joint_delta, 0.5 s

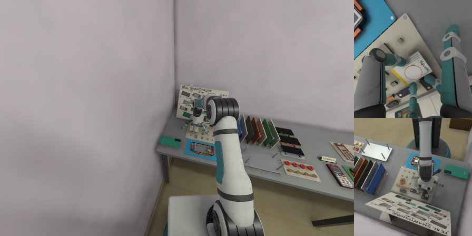R joints -1 50 78 1 53 17, 695 12 24, -2 1 -100, 96 -29 -2, 55, tips 0 -36 138, 101 -33 139, 20 29 138, -20 29 138, -105 -34 136. Torso joints 632. Base. Camera 26 184 780, 73 -2 -69, -3 -100 0

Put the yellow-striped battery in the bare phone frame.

R510383706500406489485t500503499i505498496m499498499r501498499l500500500
